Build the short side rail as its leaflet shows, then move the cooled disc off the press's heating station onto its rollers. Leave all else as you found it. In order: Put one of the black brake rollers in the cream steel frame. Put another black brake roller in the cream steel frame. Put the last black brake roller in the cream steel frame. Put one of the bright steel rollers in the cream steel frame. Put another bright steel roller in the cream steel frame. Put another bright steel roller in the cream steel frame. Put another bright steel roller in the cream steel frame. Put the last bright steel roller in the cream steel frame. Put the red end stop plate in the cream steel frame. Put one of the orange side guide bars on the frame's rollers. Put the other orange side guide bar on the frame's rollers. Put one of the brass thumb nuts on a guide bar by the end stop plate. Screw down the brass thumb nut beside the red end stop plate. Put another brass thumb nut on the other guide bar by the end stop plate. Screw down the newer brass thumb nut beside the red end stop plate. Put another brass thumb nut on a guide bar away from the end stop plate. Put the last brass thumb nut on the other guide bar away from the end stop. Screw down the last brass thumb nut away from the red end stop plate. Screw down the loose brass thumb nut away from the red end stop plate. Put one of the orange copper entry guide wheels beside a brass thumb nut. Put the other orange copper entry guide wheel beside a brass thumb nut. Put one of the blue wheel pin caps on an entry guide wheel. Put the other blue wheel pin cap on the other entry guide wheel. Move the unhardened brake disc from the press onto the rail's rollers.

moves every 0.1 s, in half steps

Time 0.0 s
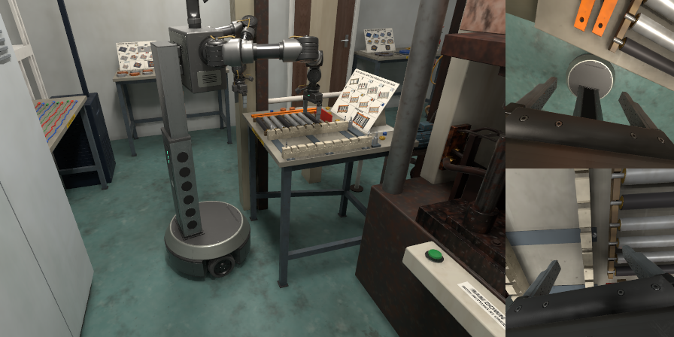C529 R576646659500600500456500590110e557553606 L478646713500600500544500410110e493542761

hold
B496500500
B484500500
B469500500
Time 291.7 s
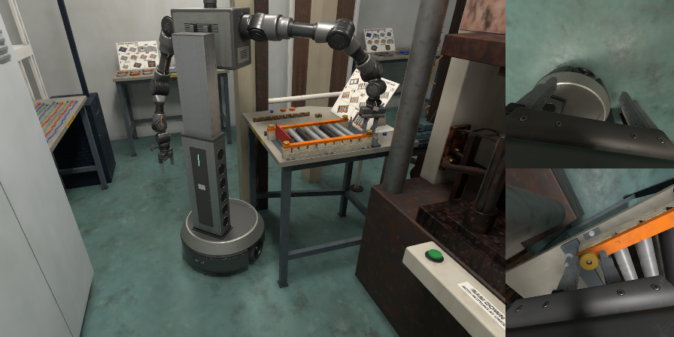C529 R641654615499600500401499487035e594540616 L354750708500600500528500596110e355621730

R500500500500474500500
R500500500500562500500
R497500500500612500500
R497500500499622499500
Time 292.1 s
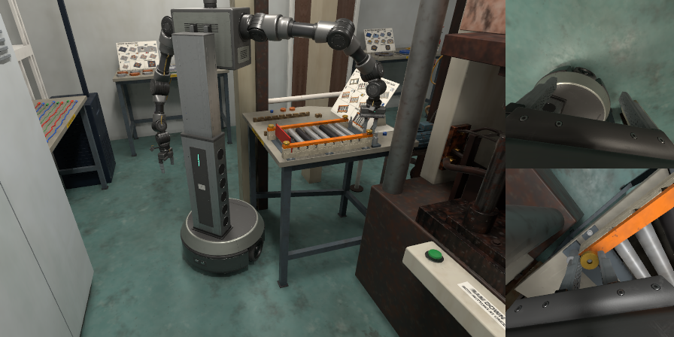C529 R641654616500600500404500528029e594540616 L354750708500600500528500596110e355621730

R497500500500622500491
R497500500500622500500
R497500500500620500500
R497500500500604500510
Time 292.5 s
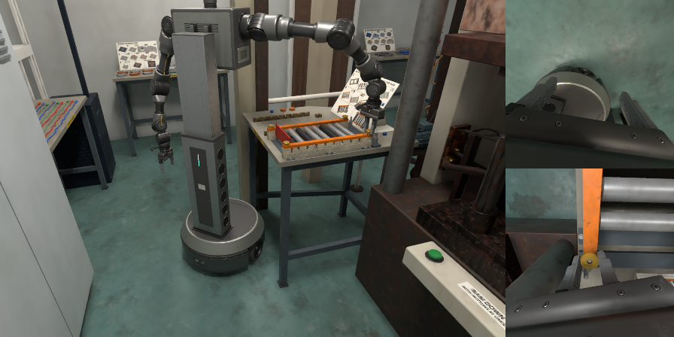C529 R641654615500600500458500591029e594539616 L354750708500600500528500596110e355621730

R497498500500522500506
R496498501500434500500
R499498501500386500500
R500500500500378500500
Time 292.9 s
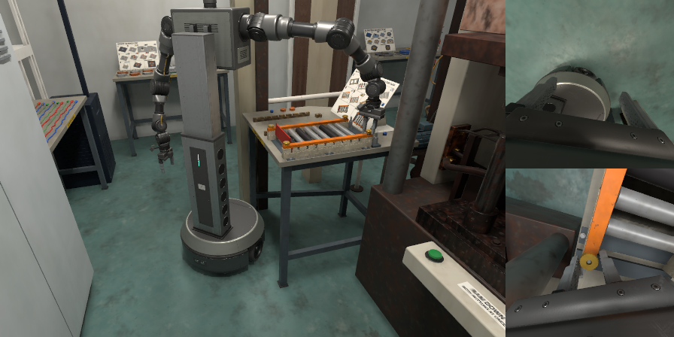C529 R640653615500600500423500564035e594539615 L354750708500600500528500596110e355621730

R501502501500378500500
R500502500500376500500
R500500500500374500500
R499498499500390500488
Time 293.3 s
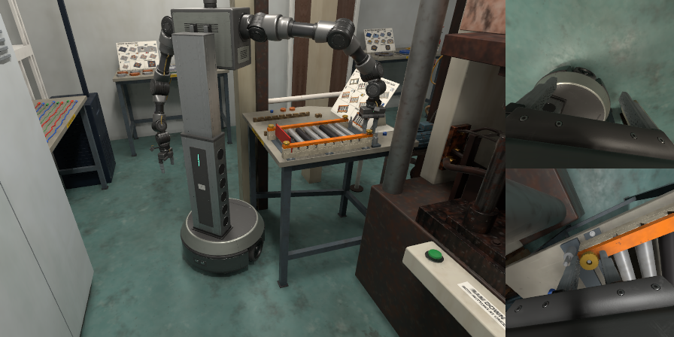C529 R641654615500600500402500482035e594539616 L354750708500600500528500596110e355621730

R500498500500476500500
R500500500500566500500
R500500500500612500500
R499500501500622500500
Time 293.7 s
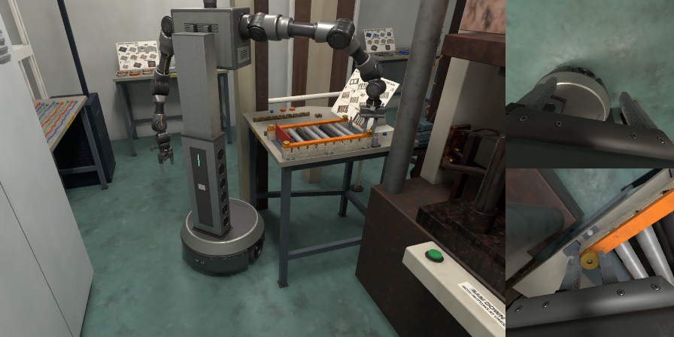C529 R641654615500600500403500525029e594539616 L354750708500600500528500596110e355621730

R497500500500624500500
R497500500500624500492
R497500500499624501500
R497500500499608501510
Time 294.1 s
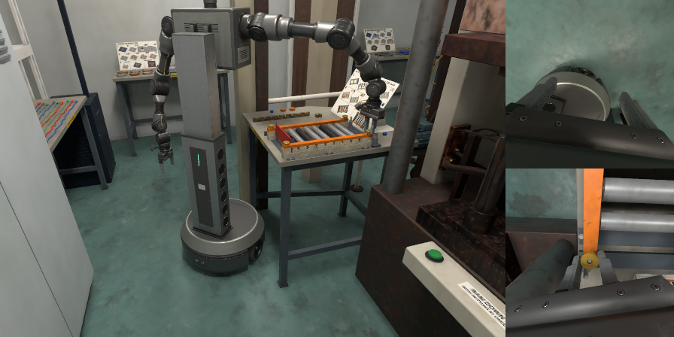C529 R641654615500600500458500591029e594539616 L354750708500600500528500596110e355621730

R497500500500526500506
R497500500500436500500
R500498500500386500500
R500500500500374500500
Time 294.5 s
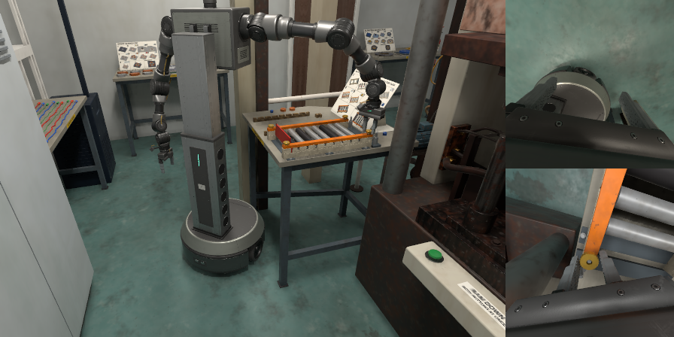C529 R641654615500600500423500564035e594539616 L354750708500600500528500596110e355621730

R500500500500376500500
R500500500500376500500
R500500500500376500500
R499500501500392500488
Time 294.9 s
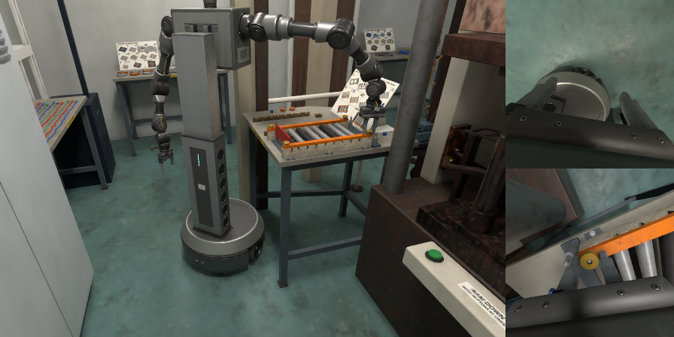C529 R641654615500600500402500482035e594539616 L354750708500600500528500596110e355621730

R499500501500474500500
R500498500500564500500
R499498499500614500500
R497498500500624500500
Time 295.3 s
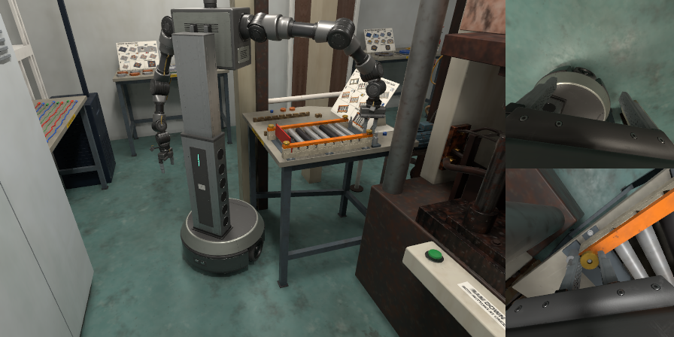C529 R641654616500600500403500524029e594539616 L354750708500600500528500596110e355621730

R497498500500626500491
R497498500499626501500
R497498500499624501500
R497498500500616500500
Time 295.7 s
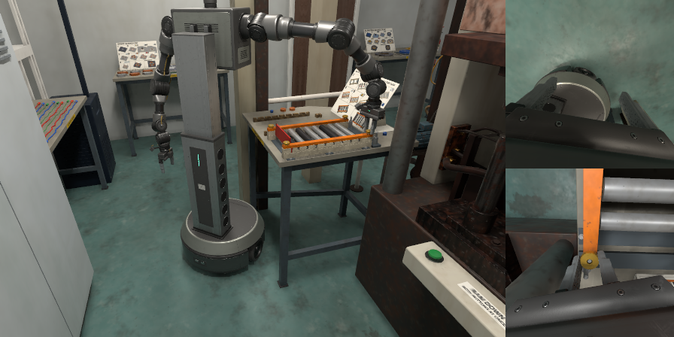C529 R641654615500600500458500591029e594539616 L354750708500600500528500596110e355621730

R497498500500574500500
hold
hold
R496498501500500500500
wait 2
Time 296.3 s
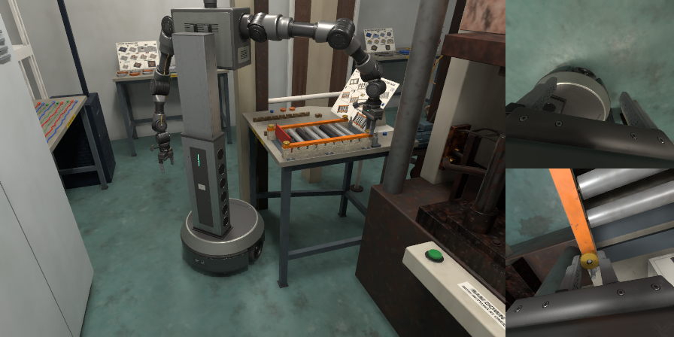C529 R641654615500600500480500598029e594539616 L354750708500600500528500596110e355621730

R499498501
hold
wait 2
R500500500500500500500
hold
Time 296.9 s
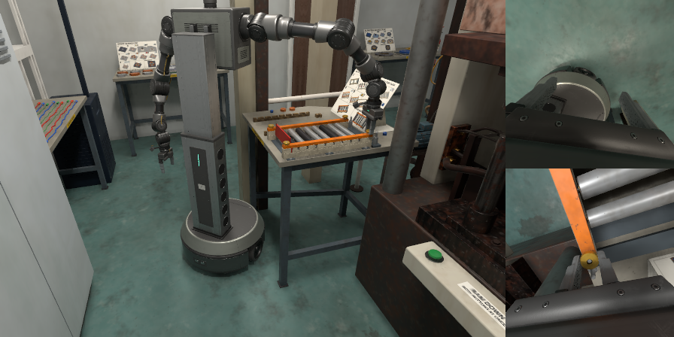C529 R641654615500600500480500598029e594539616 L354750708500600500528500596110e355621730

hold
hold
R499498501500450500510
R496498501500400500506
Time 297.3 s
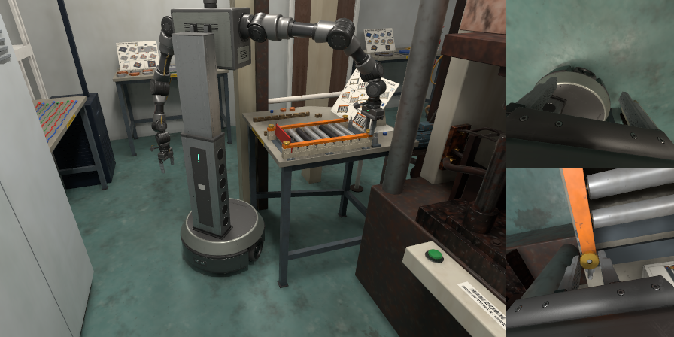C529 R641654616500600500458500591038e594539616 L354750708500600500528500596110e355621730

R497498500500378500500
R499498499500378500500
R500500500500378500500
R500500500500376500500
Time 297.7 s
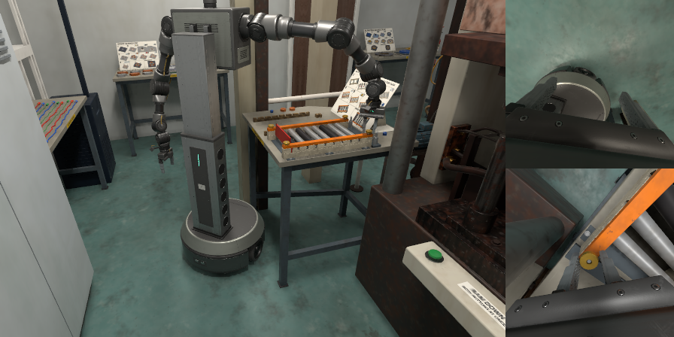C529 R641654615500600500403500526035e594539616 L354750708500600500528500596110e355621730

R501500501500376500500
R500500500500390500488
R499500501500474500500
R499500501500564500500
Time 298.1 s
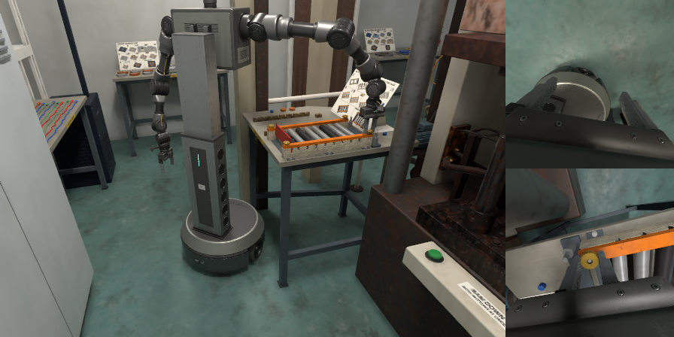C529 R641654615500600500402500482029e594539616 L354750708500600500528500596110e355621730

R499500501500612500500
R499500501500622500491
R499500501500622500500
R499500501500624500500
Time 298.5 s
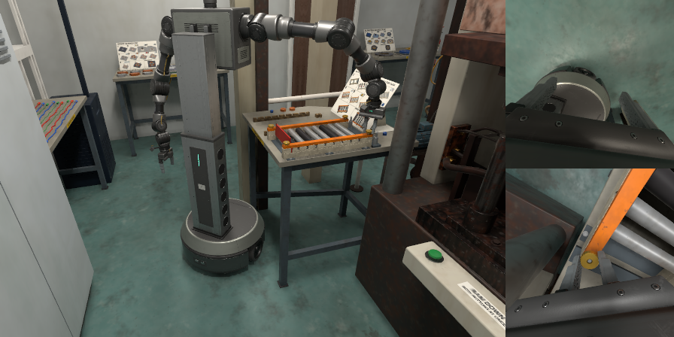C529 R641654615500600500422500563029e594539616 L354750708500600500528500596110e355621730

R497500500500624500500
R497500500500608500510
R497500500500524500506
R499500501500434500500
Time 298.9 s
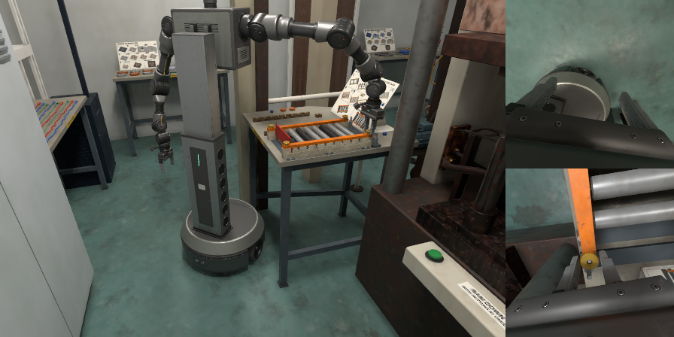C529 R641654615500600500455500590035e594539616 L354750708500600500528500596110e355621730

R499498501500384500500
R500498500500378500500
R500500500500376500500
R500500500500376500500
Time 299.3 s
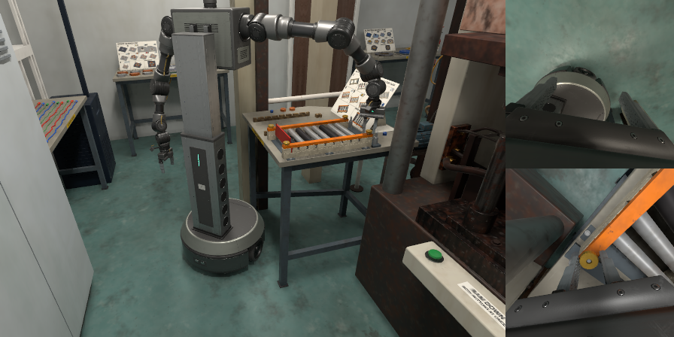C529 R641654616500600500403500522035e594539616 L354750708500600500528500596110e355621730

R500500500500376500500
R500500500500394500488
R500500500500474500500
R500500500500566500500
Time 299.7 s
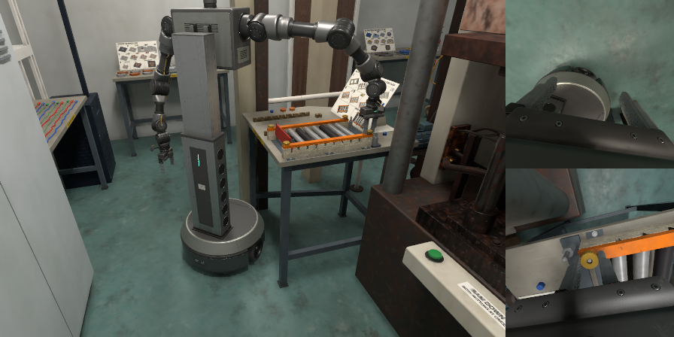C529 R641654616499600500402500480029e594539616 L354750708500600500528500596110e355621730

R499498499500614500500
R499498499500622500500
R497498500499624501492
R497498500499624501500
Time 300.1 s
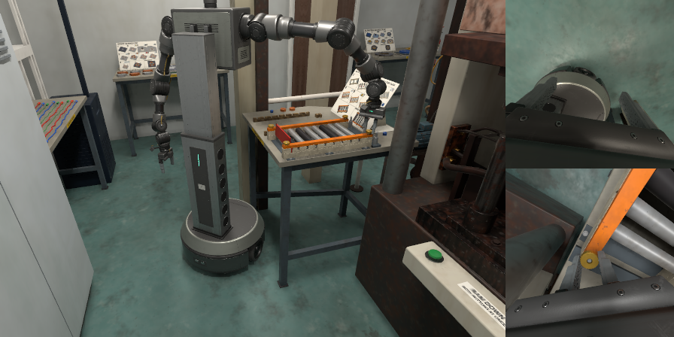C529 R641654616500600500422500563029e594539616 L354750708500600500528500596110e355621730

R497498500500624500500
R497498500500608500510
R496498501500526500506
R496498501500434500500
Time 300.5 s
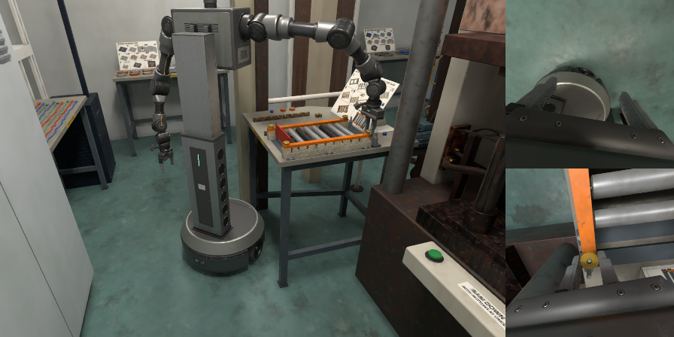C529 R641654616500600500455500590037e594539616 L354750708500600500528500596110e355621730

R496498501500386500500
R500498500500376500500
R500500500500376500500
R500502500500376500500
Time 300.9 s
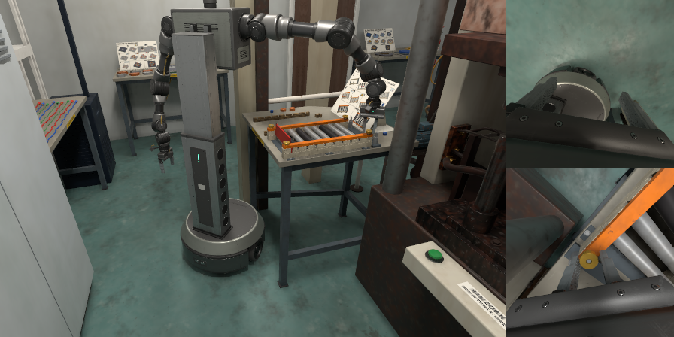C529 R641654616500600500403500523035e594539616 L354750708500600500528500596110e355621730

R500500500500376500500
R500500500500392500488
R500500500499474499500
R500500500499564499500
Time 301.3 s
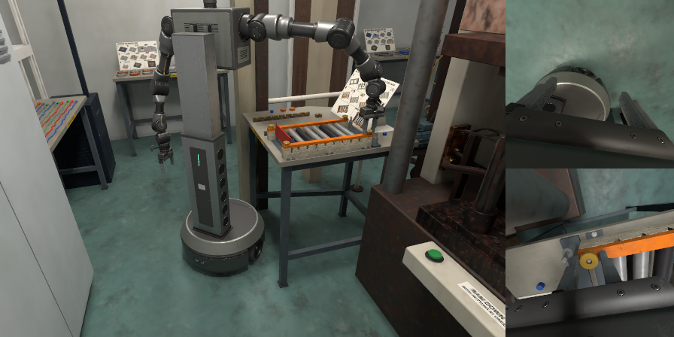C529 R641654616500600500402500480029e594539616 L354750708500600500528500596110e355621730

R500498500500614500500
R499498499500624500500
R497498500500626500500
R497498500500624500500
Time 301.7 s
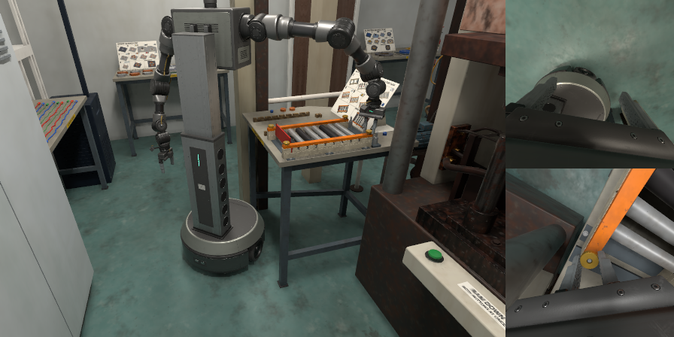C529 R641654616500600500422500563029e594539616 L354750708500600500528500596110e355621730

R497498500500622500490
R497498500500614500500
R496498501500576500500
R496498501501530501500
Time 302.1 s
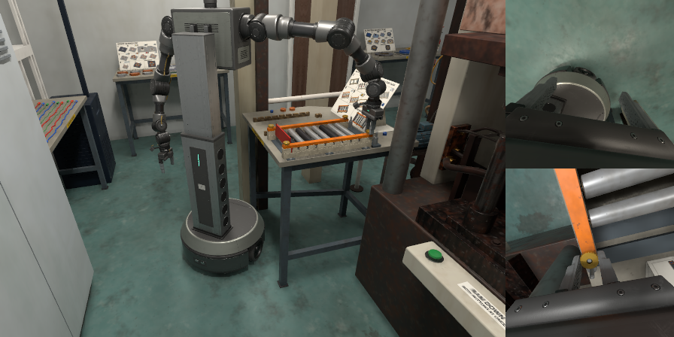C529 R641654615500600500477500597029e594539616 L354750708500600500528500596110e355621730

hold
hold
R496498501500450500510
R496498501500400500506
